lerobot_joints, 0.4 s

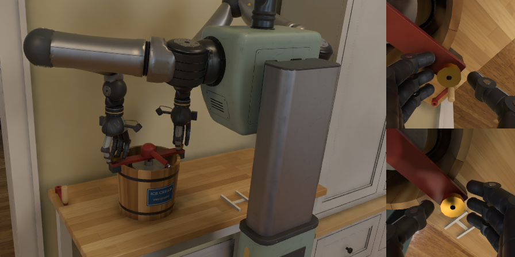R joints 116 -7 -128 113 -43 9 -115, 383 42 232, 1 0 -100, 76 -64 0, 40, tips 0 -30 145, 23 28 146, 0 28 147, -23 27 146. L joints 100 63 -116 130 -75 -8 101, 382 302 233, 0 2 -100, -59 81 1, 40, tips 0 30 145, 23 -28 147, 0 -28 147, -23 -27 147. Torso joints 851. Base. Camera -790 783 806, 78 -53 -35, -54 -84 6
{"right_j1.pos": 116.1, "right_j2.pos": -7.1, "right_j3.pos": -128.2, "right_j4.pos": 112.6, "right_j5.pos": -43.0, "right_j6.pos": 9.4, "right_j7.pos": -115.0, "right_grip.pos": 32, "right_thumb_x.pos": 0.0, "right_thumb_y.pos": -29.6, "right_thumb_z.pos": 144.8, "right_index_x.pos": 23.0, "right_index_y.pos": 27.5, "right_index_z.pos": 146.4, "right_middle_x.pos": 0.0, "right_middle_y.pos": 27.9, "right_middle_z.pos": 146.7, "right_ring_x.pos": -23.0, "right_ring_y.pos": 27.2, "right_ring_z.pos": 146.2, "left_j1.pos": 100.2, "left_j2.pos": 63.3, "left_j3.pos": -115.9, "left_j4.pos": 129.7, "left_j5.pos": -74.8, "left_j6.pos": -7.8, "left_j7.pos": 100.8, "left_grip.pos": 32, "left_thumb_x.pos": 0.0, "left_thumb_y.pos": 29.8, "left_thumb_z.pos": 145.2, "left_index_x.pos": 23.0, "left_index_y.pos": -27.6, "left_index_z.pos": 146.7, "left_middle_x.pos": 0.0, "left_middle_y.pos": -28.2, "left_middle_z.pos": 146.9, "left_ring_x.pos": -23.0, "left_ring_y.pos": -27.4, "left_ring_z.pos": 146.9, "t1.pos": 851.4, "forward.pos": 0.0, "left.pos": 0.0, "turn_left.pos": 0.0}

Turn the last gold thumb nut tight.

{"right_j1.pos": 117.7, "right_j2.pos": -8.3, "right_j3.pos": -130.1, "right_j4.pos": 112.8, "right_j5.pos": -40.1, "right_j6.pos": 10.1, "right_j7.pos": -153.2, "right_grip.pos": 32, "right_thumb_x.pos": 0.0, "right_thumb_y.pos": -29.3, "right_thumb_z.pos": 144.7, "right_index_x.pos": 23.0, "right_index_y.pos": 27.4, "right_index_z.pos": 146.4, "right_middle_x.pos": 0.0, "right_middle_y.pos": 27.8, "right_middle_z.pos": 146.8, "right_ring_x.pos": -23.0, "right_ring_y.pos": 26.9, "right_ring_z.pos": 146.3, "left_j1.pos": 98.3, "left_j2.pos": 63.3, "left_j3.pos": -113.8, "left_j4.pos": 129.9, "left_j5.pos": -75.6, "left_j6.pos": -8.3, "left_j7.pos": 150.9, "left_grip.pos": 32, "left_thumb_x.pos": 0.0, "left_thumb_y.pos": 29.5, "left_thumb_z.pos": 145.1, "left_index_x.pos": 23.0, "left_index_y.pos": -27.3, "left_index_z.pos": 146.3, "left_middle_x.pos": 0.0, "left_middle_y.pos": -28.4, "left_middle_z.pos": 146.9, "left_ring_x.pos": -23.0, "left_ring_y.pos": -26.9, "left_ring_z.pos": 146.4, "t1.pos": 852.3, "forward.pos": -0.1, "left.pos": 0.0, "turn_left.pos": 0.0}
